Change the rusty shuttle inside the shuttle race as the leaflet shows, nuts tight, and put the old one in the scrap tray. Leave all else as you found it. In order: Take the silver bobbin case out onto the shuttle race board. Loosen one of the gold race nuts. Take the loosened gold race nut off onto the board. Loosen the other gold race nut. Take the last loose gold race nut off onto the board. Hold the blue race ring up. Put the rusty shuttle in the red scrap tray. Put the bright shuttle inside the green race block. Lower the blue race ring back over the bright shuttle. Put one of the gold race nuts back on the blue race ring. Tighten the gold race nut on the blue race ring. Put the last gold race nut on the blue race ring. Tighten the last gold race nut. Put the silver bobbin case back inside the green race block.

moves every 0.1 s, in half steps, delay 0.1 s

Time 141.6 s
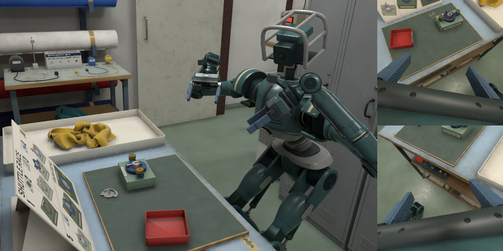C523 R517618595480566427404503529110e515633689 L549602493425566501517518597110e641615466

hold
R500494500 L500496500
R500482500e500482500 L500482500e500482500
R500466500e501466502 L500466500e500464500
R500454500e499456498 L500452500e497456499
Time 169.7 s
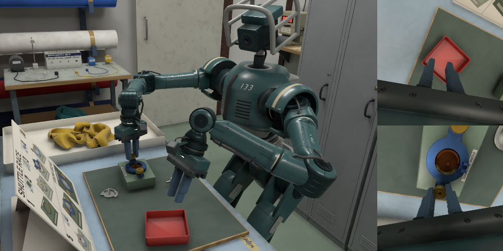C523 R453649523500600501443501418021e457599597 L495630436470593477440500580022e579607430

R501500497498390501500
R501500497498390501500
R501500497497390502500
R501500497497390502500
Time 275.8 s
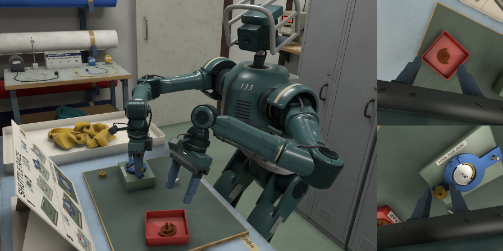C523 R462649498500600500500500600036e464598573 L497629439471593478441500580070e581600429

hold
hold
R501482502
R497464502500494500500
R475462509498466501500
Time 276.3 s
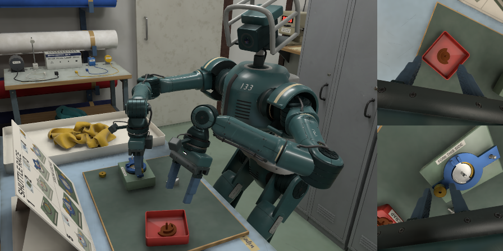C523 R462646499500600500500500600036e464597574 L497629439471593478441500580070e581600429

R454470518498436501500
R445482522500418500500
R445492522500410500500
R442498522498406501500
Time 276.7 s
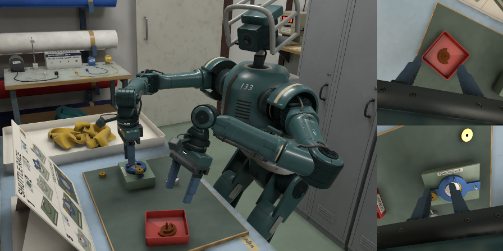C523 R452641503500600500452500588036e462593576 L497629439471593478441500580070e581600429

R442502522498406501500
R443504523498406501500
R445506522499406503500
R444514520499406503500
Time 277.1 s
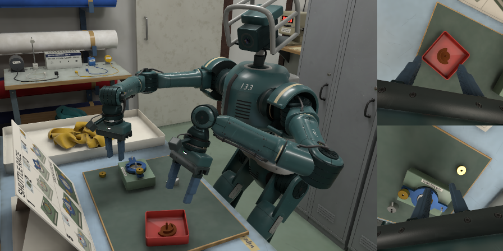C523 R440641508500600500406500534036e461593580 L497629439471593478441500580070e581600429

R448524520498406501500
R458538516498406501500
R469548511498412501500
R483548507499434503500
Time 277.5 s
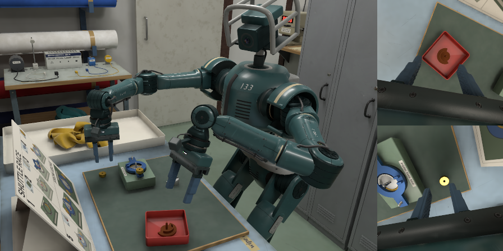C523 R429648512500600500406500465036e461595581 L497629439471593478441500580070e581600429

R492542503499460503500
R498524501500482500500
R500508500
hold
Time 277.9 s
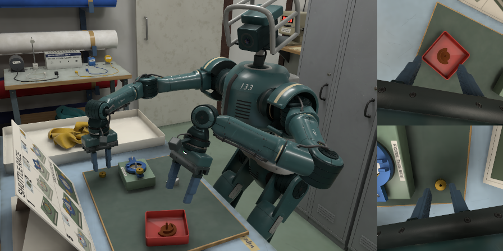C523 R428655513500600500419500441036e461599580 L497629439471593478441500580070e581600429

R500500500500500500500
hold
R500504500
R500518500
R499532498
R499534498
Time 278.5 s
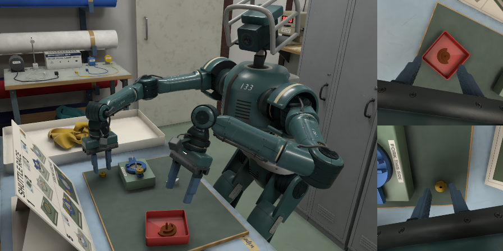C523 R428657513500600500419500441036e461600580 L497629439471593478441500580070e581600429

R500526500
R500514500
hold
hold
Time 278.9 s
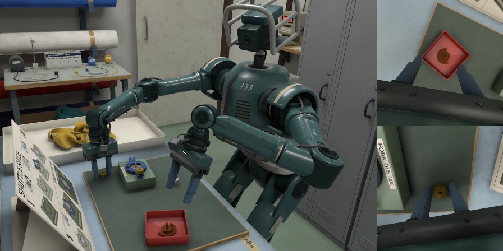C523 R428662513500600500419500441036e461602580 L497629439471593478441500580070e581600429

R500500500500500500477
hold
hold
hold
hold
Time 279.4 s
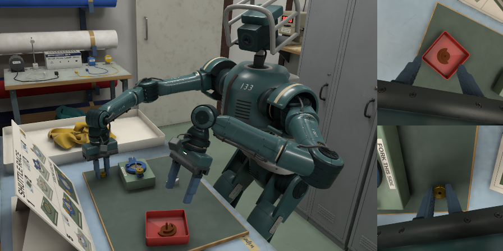C523 R428662513500600500419500441022e461602580 L497629439471593478441500580070e581600429

hold
R500480500498494501500
R501456502498480501500
R505438504500450500500
R513430506500420500500
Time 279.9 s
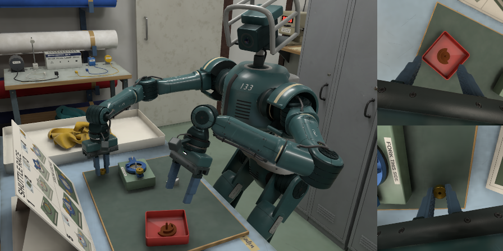C523 R428658513500600500423499436021e461600581 L497629439471593478441500580070e581600429

R525430509500408500500
R537438516499404503500
R552460523499404503500
R563480530500404500500
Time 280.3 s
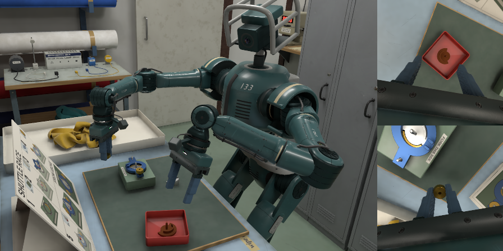C523 R433643515499600500479499402021e459593586 L497629439471593478441500580070e581600429

R568496530502406499500
R567506528500410500500
R553520522500432500500
R534526516502460499500
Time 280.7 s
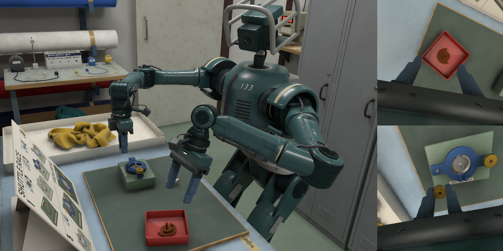C523 R447641521499600500549500413021e457593595 L497629439471593478441500580070e581600429

R517520508502482499500
hold
hold
hold
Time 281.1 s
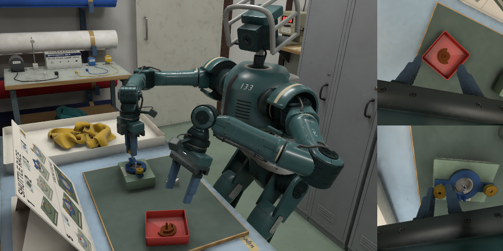C523 R452645523500600500564500423021e457595598 L497629439471593478441500580070e581600429

R502502499
R503504498
R504508499
R500512500
R498516501
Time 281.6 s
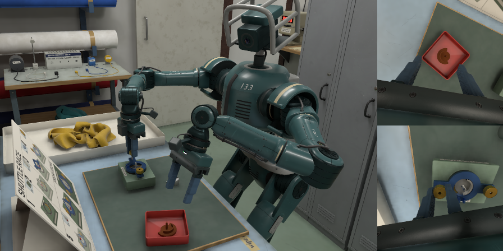C523 R453646523500600500564500423021e457595597 L497629439471593478441500580070e581600429

R500514500
R502508499
hold
R501500502
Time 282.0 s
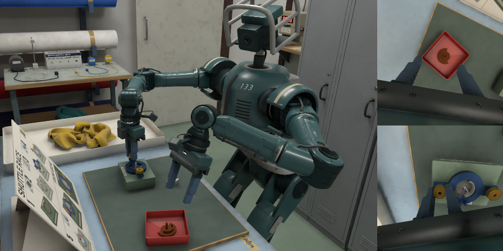C523 R453649522500600500564500423021e457597597 L497629439471593478441500580070e581600429

R501500502
R501500502500508500500
R501500502500546500500
R501500502501586497500
R503500501501604497500
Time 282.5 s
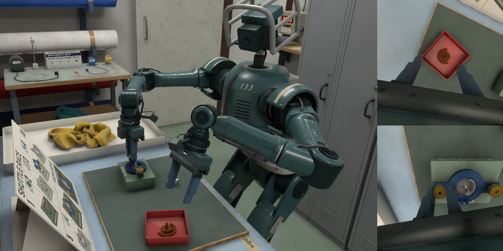C523 R452649523499600500552500415021e457597598 L497629439471593478441500580070e581600429

R503500501501608497500
R502500499502608499500
R502498499502608499500
R502498499499608498500
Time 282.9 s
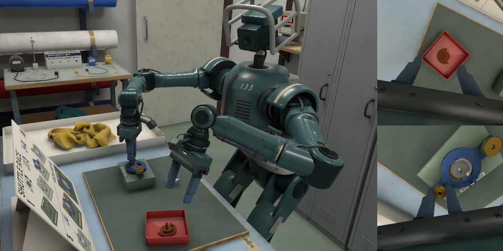C523 R452649523500600501474501403022e457598598 L497629439471593478441500580070e581600429

R502498499499608498500
R501498497499608498500
R501498497499608498500
R501498497499608498500
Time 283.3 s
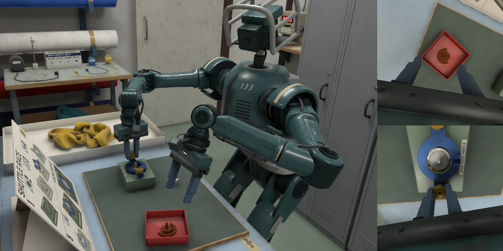C523 R453649523500600500412500453021e457598598 L497629439471593478441500580070e581600429

R499498496501608497500
R499498496501608497500
R499498496499608498500
R498498497499608498500
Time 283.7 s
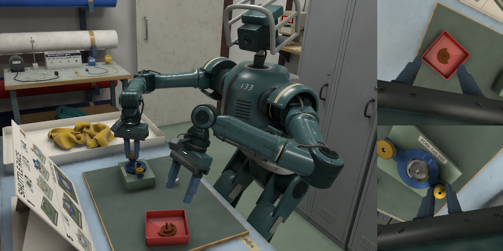C523 R453649523500600501406500533021e457599598 L497629439471593478441500580070e581600429

R498498497499608498500
R498498497499610498500
R496498498499610498500
R496498498499608498500
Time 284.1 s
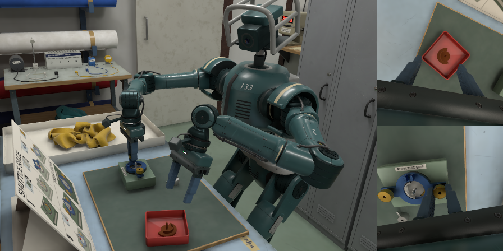C523 R453649523500600501460499592021e457600597 L497629439471593478441500580070e581600429

R496498498499608498500
R494498499500608500500
R496498501500608500500
R496498501499608498500
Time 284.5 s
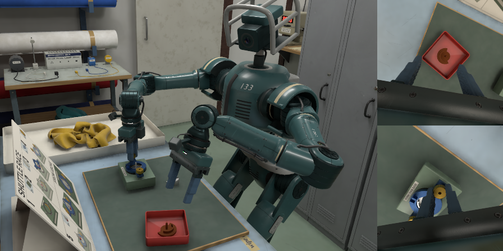C523 R453649522500600500540500592021e457601597 L497629439471593478441500580070e581600429

R496498501501604497500
R497498502502570499500
R497498502500526500510
R497498502500466500509
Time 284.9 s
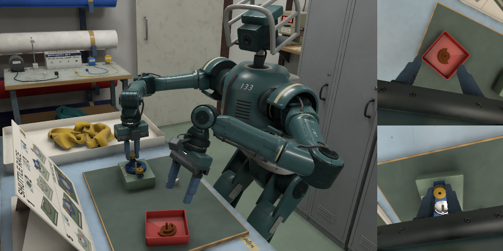C523 R453649522500600500590500544021e457602597 L497629439471593478441500580070e581600429

R497498502501414502500
R500500500501394502500
R500500500498390501500
R500498500498390501500
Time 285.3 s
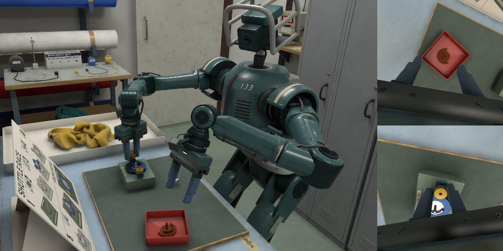C523 R453649523500600500557500582030e457601597 L497629439471593478441500580070e581600429

R500498500499390503500
R502500499499392503500
R500500500500390500500
R500500500500390500500
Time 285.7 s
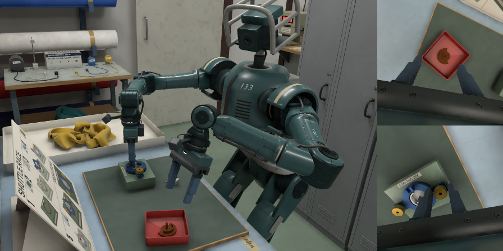C523 R453649522500600500478500597030e457600597 L497629439471593478441500580070e581600429

R500500500498390501500
R500500500499390503500
R500500500499390503500
R500500500498390501500
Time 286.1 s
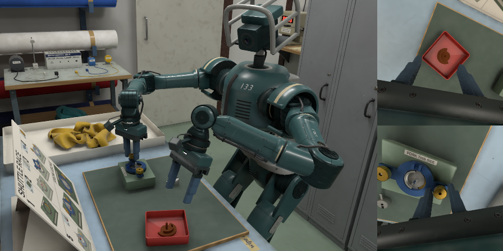C523 R453649523500600500413500548030e457600597 L497629439471593478441500580070e581600429

R500500500498390501500
R500500500498390501500
R500500500500392500500
R500500500501392502500e500490500
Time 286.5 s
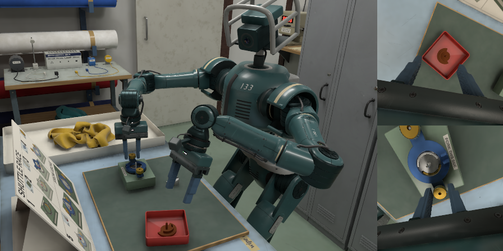C523 R453649522500600500406500467030e457599598 L497629439471593478441500580070e581600429

R500500500499390503500
R500500500498390501500
R500500500500390500500
R500500500498390501500
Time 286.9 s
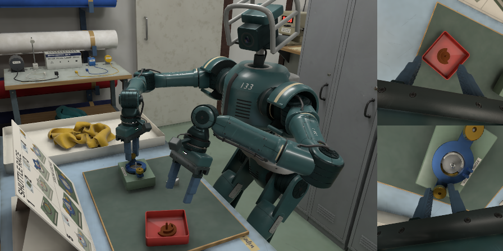C523 R453649523500600500461500408030e457598598 L497629439471593478441500580070e581599429

R500500500498390501500
R500500500499390503500
R500500500499390503500
R500500500501390502500
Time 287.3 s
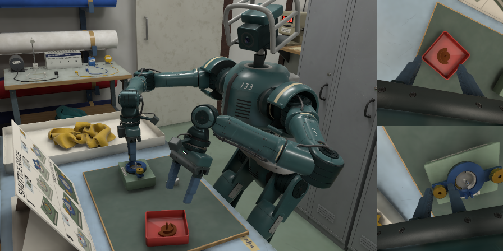C523 R453649523500600500542500409030e457597598 L497629439471593478441500580070e581599429

R500500500500398500500
R500500500500432500500
R500500500500468500483
hold
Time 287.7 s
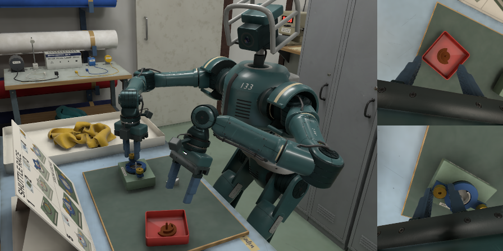C523 R453649523500600500591500458030e457597598 L497629439471593478441500580070e581599429

R500500500500498500500
hold
hold
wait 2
R500500500500546500500
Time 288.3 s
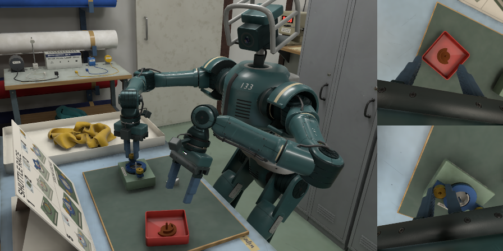C523 R453649523500600500593500463022e457597597 L497629439471593478441500580070e581599429

R500500500500592500500
R500500500500608500500
R500500500501608497500
R500500500501610497500
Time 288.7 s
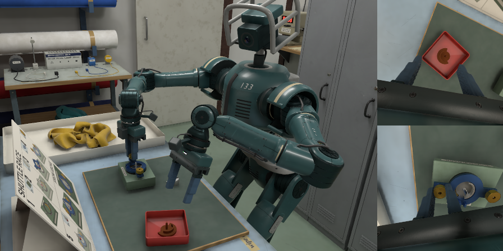C523 R453649523500600500560500420021e457597598 L497629439471593478441500580070e581599429

R500500500501610497500
R500500500501610497500
R502500499501610497500
R502500499502610499500
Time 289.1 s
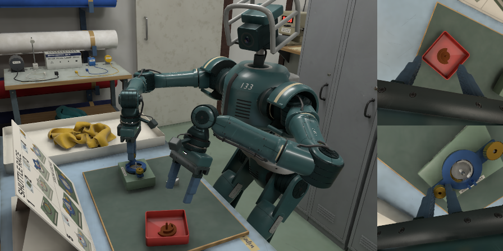C523 R453649523500600500481500402022e457598598 L497629439471593478441500580070e581599429

R502500499502610499500
R502500499501610497500e499496503
R501500497499610498500
R499500498501610497500
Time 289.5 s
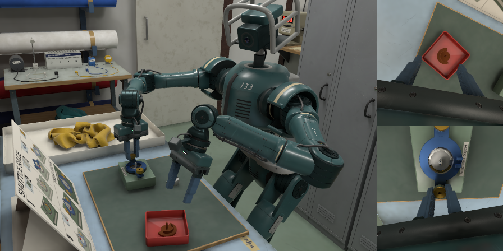C523 R453649523500600500414500449021e457598598 L497629439471593478441500580070e581599429

R499500498501610497500
R499500498501610497500
R499500498499610498500
R499500498499610498500
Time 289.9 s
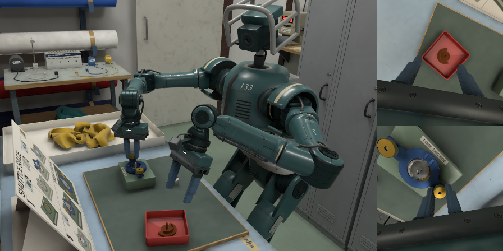C523 R453649523500600500404500529021e457599598 L497629439471593478441500580070e581600429

R499500498501610497500
R499500498501610497500
R499500498501610497500
R497500499499610498500
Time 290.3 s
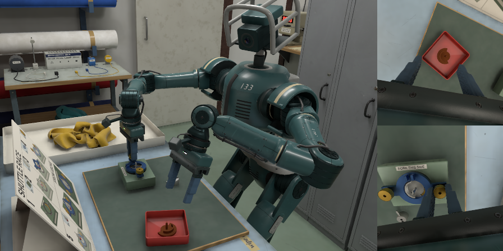C523 R453649523500600500458500591022e457599598 L497629439471593478441500580070e581600429

R497500499499610498500
R497498499501610497500
R497498499501610497500
R497498499502610499500
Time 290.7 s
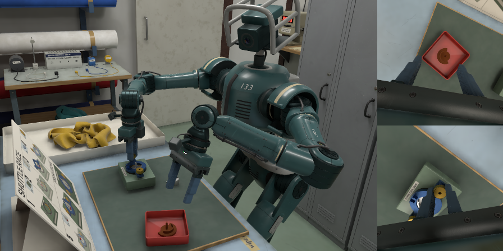C523 R453649523500600500539500592022e457601597 L497629439471593478441500580070e581600429

R497498499502604499500
R498498501500570500500
R498498501500524500510
R498498501500464500509
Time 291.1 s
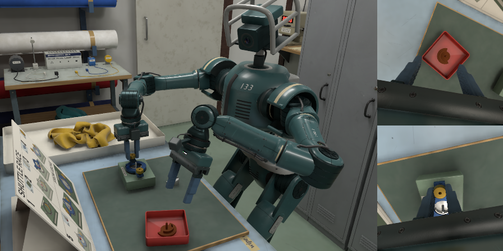C523 R453649522500600500590500544021e457601597 L497629439471593478441500580070e581600429

R498500501500416500500
R500502500498394501500
R500500500498390501500
R500498500499390503500
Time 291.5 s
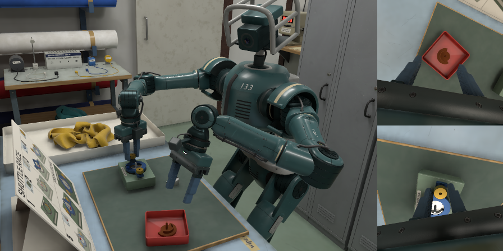C523 R453649523500600500557500582030e457601598 L497629439471593478441500580070e581600429

R500500500499390503500
R502502499499392503500
R500500500500390500500
R500500500500390500500
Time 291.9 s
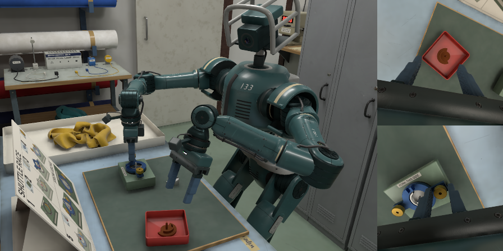C523 R453649523500600500478500597030e457600598 L497629439471593478441500580070e581600429

R500500500499390503500
R500500500498390501500
R500500500498392501500
R500500500498392501500
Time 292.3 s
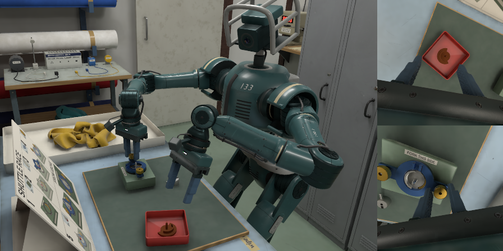C523 R453649523500600500412500548030e457599597 L497629439471593478441500580070e581600429

R500500500498390501500
R500500500499390503500
R500500500499390503500
R500500500500390500500
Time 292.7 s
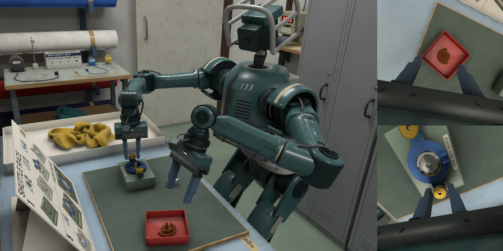C523 R453649523500600500405500468030e457599598 L497629439471593478441500580070e581600429

R500500500500390500500
R500500500498390501500
R500500500498390501500
R500500500499390503500
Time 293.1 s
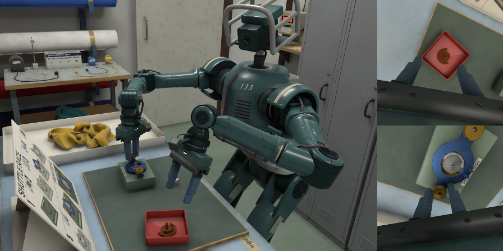C523 R453649523500600500461500408030e457598598 L497629439471593478441500580070e581600429

R500500500499390503500
R500500500500390500500
R500500500500390500500
R500500500498390501500e499490503
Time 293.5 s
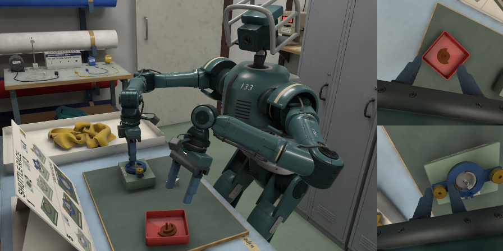C523 R453649523500600500542500409030e457598598 L497629439471593478441500580070e581600429

R500500500499396503500
R500500500501432502500
R502500499500468500482
hold
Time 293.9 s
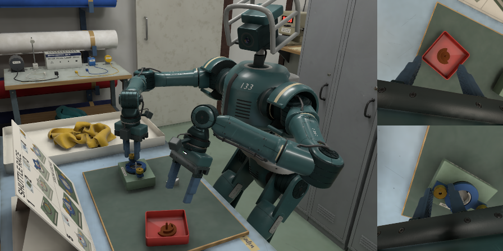C523 R453649523500600500591500458030e457597598 L497629439471593478441500580070e581599429

R500500500500498500500
R500500500
hold
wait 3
R500500500500546500500
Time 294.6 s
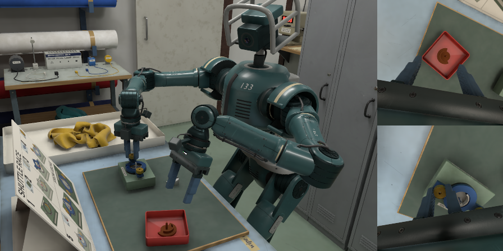C523 R453649523500600500593500463021e457597598 L497629439471593478441500580070e581599429

R500500500500592500500
R500500500501608497500
R500500500501610497500
R500500500501610497500
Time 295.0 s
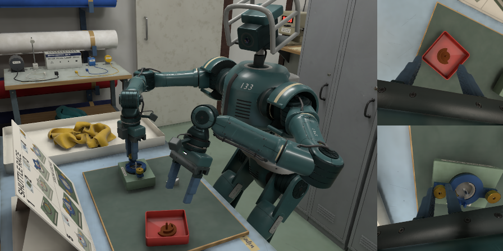C523 R453649523500600500560500420021e457597598 L497629439471593478441500580070e581599429

R500500500501610497500
R500500500501610497500
R500500500501610497500
R500500500501610497500
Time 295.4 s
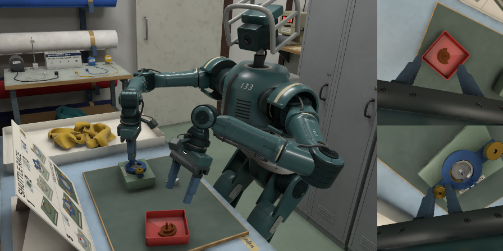C523 R453649523500600500480500402021e457598598 L497629439471593478441500580070e581599429

R500500500502610499500
R499500498502610499500
R499500498502610499500
R499500498501610497500
